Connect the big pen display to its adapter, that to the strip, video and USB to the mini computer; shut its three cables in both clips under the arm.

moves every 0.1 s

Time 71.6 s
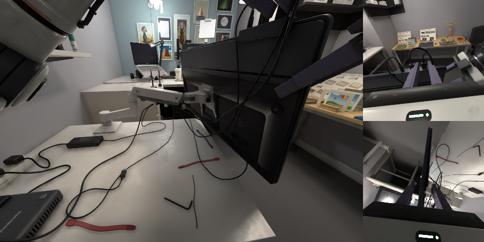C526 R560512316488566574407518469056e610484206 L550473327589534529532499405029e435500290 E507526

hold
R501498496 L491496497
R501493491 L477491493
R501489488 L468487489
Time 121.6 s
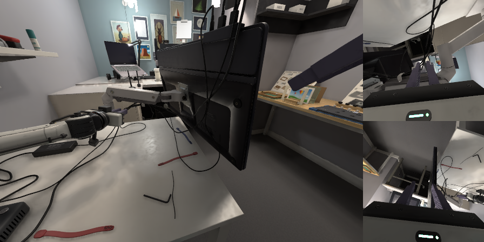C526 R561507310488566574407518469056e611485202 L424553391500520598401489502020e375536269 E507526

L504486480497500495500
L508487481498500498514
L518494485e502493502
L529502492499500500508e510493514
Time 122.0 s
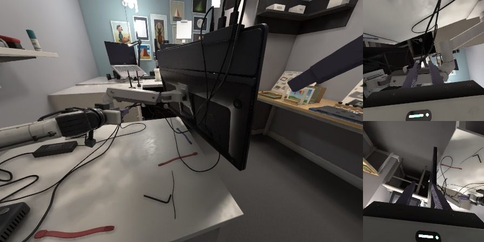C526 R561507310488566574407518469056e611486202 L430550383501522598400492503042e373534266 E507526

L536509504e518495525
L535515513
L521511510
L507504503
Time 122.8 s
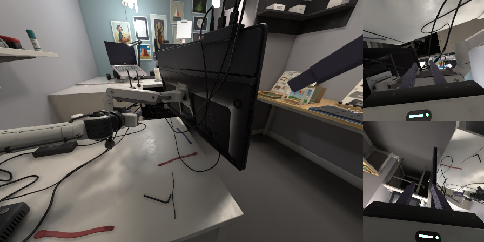C526 R561507310488566574407518469056e611485202 L441554387501523597400492503042e380533276 E507526

hold
L500500501500500501496
L498501504501499506500
L497502506502497512492
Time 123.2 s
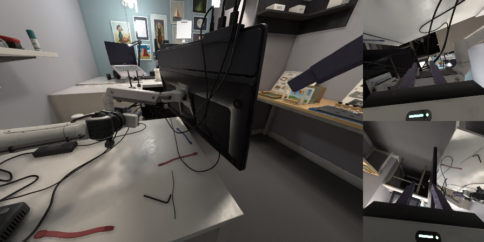C526 R561507310488566574407518469056e611485202 L440554388498522598401485501042e381533277 E507526

L497502508502497514500
L497502508501497515488
L496502508501497515500
L497502507501497513500e511494509
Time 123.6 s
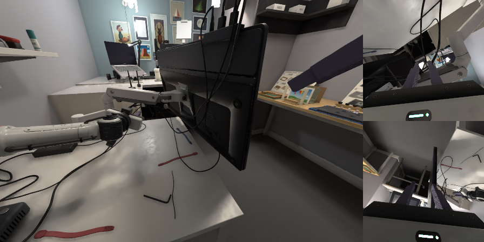C526 R561507310488566574407518469056e611485202 L439555391489518598407464496030e385532281 E507526

L498501504501498508500
hold
hold
L500500500500500500470
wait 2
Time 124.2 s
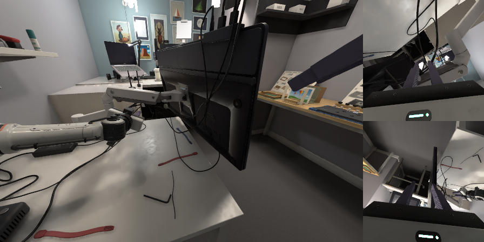C526 R561507310488566574407518469056e611485202 L439555392487517598409459495030e387531283 E507526

hold
hold
hold
hold
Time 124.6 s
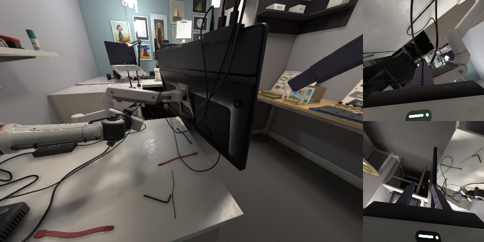C526 R561507310488566574407518469056e611485202 L439555392487517598409460495003e387531283 E507526

hold
hold
hold
hold
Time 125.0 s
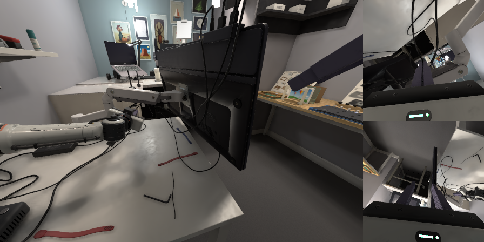C526 R561507310488566574407518469056e611485202 L439555392487517598409460495003e387531283 E507526

hold
hold
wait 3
L494497499500500513500
L487493498500500527500
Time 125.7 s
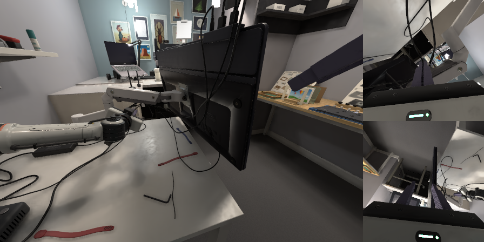C526 R561507310488566574407518469056e611485202 L437554392485515598415447495003e387530283 E507526

L484491498500500531500
L483490499500500531500e499488496
L481489503501500531500
L481489507501499529500
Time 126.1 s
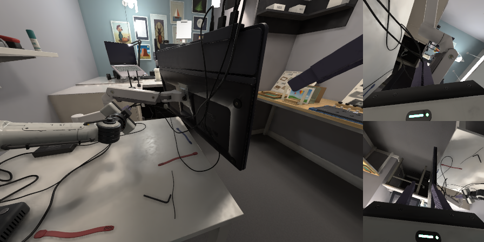C526 R561507310488566574407518469056e611485202 L429550392480506598449414495003e386526281 E507526

L486494512501499518500
L494497516
L497500517499501499500
L499502516498502494500
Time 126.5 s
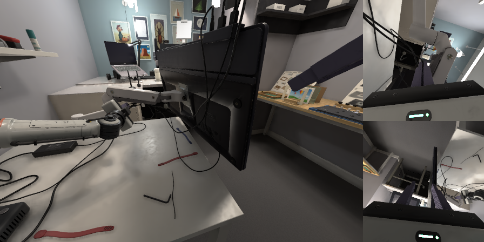C526 R561507310488566574407518469056e611485202 L426548399480505598456410495003e388526282 E507526

L499507510498502483500e498502499
L499511504499502473500e493505495
L498512501499502467500
L498512500498502464500
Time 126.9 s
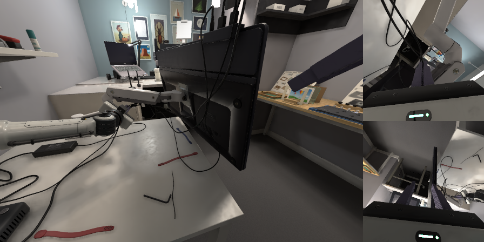C526 R561507310488566574407518469056e611485202 L425553401487514598423436499003e386529281 E507526

L498511500498502463500
L499510500498501464500e489509490
L500509500497501467500
L500507500497501472500
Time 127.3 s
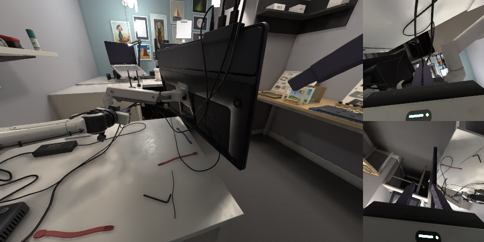C526 R561507310488566574407518469056e610485202 L425557401498521598401483502003e381533277 E507526

L500504500498500484500
L499502500499500495500
hold
hold
hold
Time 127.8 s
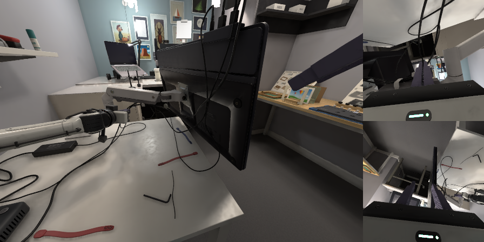C526 R561507310488566574407518469056e611485202 L425558401500523597400493502003e380535276 E507526

L501504500
L503507499500501501500
L503509499
L502509498
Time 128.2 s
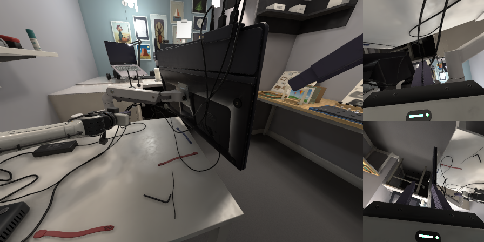C526 R561507310488566574407518469056e611485202 L426561401501523597400492503003e380536276 E507526

L502506499
L500503500500500500539
L500502500
hold
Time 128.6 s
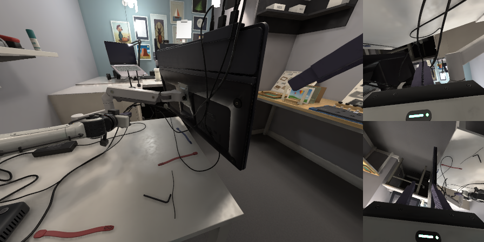C526 R561507310488566574407518469056e610485202 L426562400501523597400492503003e380537276 E507526

hold
hold
hold
hold
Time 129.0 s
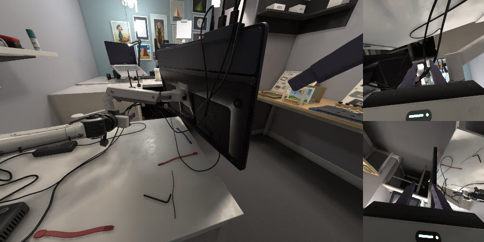C526 R561507310488566574407518469056e611485202 L426562400501523597400492503042e380537276 E507526

hold
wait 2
L501496507500499500500
L501492514
L501489513
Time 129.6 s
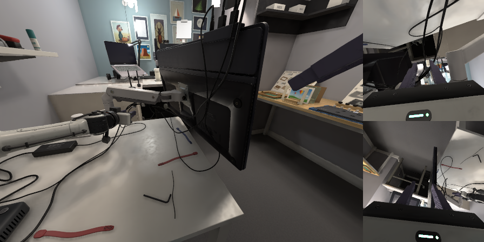C526 R561507310488566574407518469056e610485202 L427560404500523597400492502042e382536278 E507526

L501489508
L501490502
L501492496
L501493492e496494495
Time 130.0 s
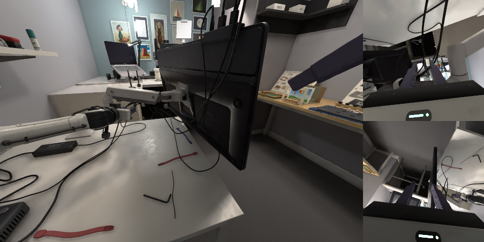C526 R561507310488566574407518469056e611485202 L427556404500523597400492502042e382534279 E507526

L501494491
L501491489
L501489488
L501489490
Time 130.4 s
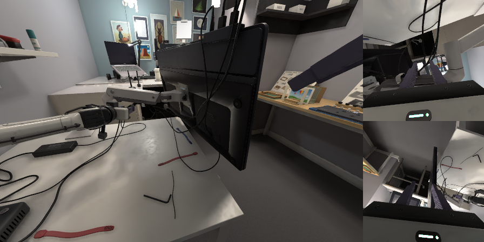C526 R561507310488566574407518469056e611485202 L427553399500523597400492502042e380533276 E507526

L501491493
L501495496
L500497497
L500499493501500499500
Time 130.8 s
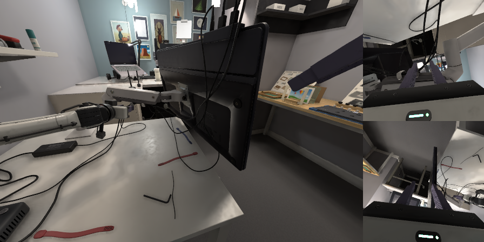C526 R561507310488566574407518469056e611485202 L427551397500523597400492502042e379532274 E507526

L500502487
L499502481
L499501478
L500496478
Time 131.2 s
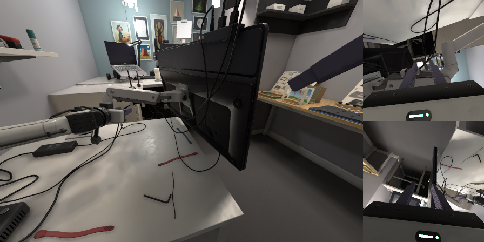C526 R561507310488566574407518469056e611485202 L427551389500522598400492502042e375533270 E507526

L500493481
L500495489
L500498496
hold
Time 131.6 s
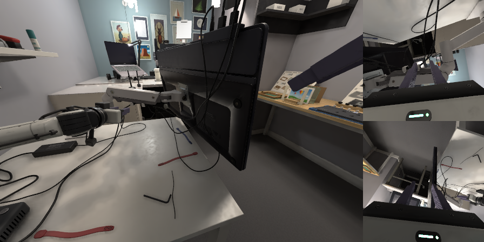C526 R561507310488566574407518469056e611485202 L427549385500522597400492502042e373534267 E507526

hold
hold
hold
L501496488500500501514e497496494
L502492476500500501530
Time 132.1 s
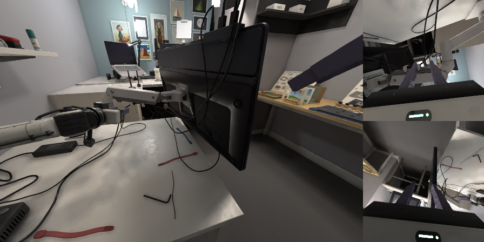C526 R561507310488566574407518469056e611485202 L428548381500522597400492502046e373533265 E507526

L503488469
L505487468500500500523
L505488471
L503491477
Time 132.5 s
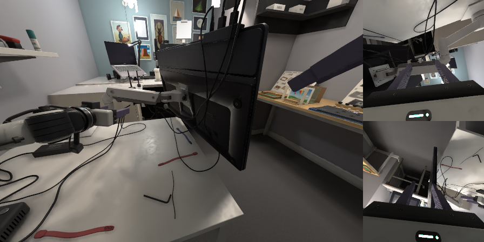C526 R561507310488566574407518469056e611485202 L429543368500522598400492502080e369533259 E507526

L501495487
hold
hold
hold
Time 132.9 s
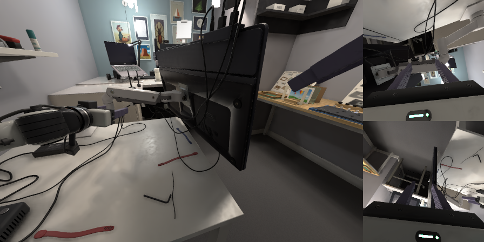C526 R561507310488566574407518469056e611485202 L430542366500522597400492502080e368533257 E507526

hold
hold
hold
hold
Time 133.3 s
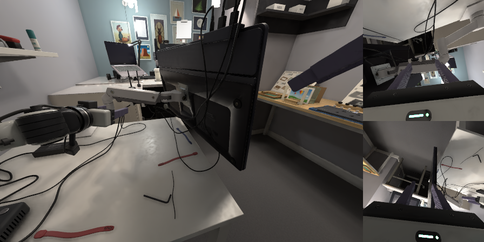C526 R561507310488566574407518469056e611485202 L430542366500522597400492502080e368533257 E507526

hold
hold
hold
hold
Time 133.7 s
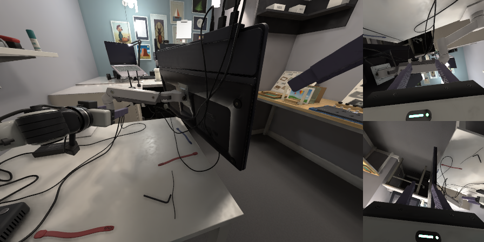C526 R561507310488566574407518469056e611485202 L430542366500522597400492502080e368533257 E507526

done
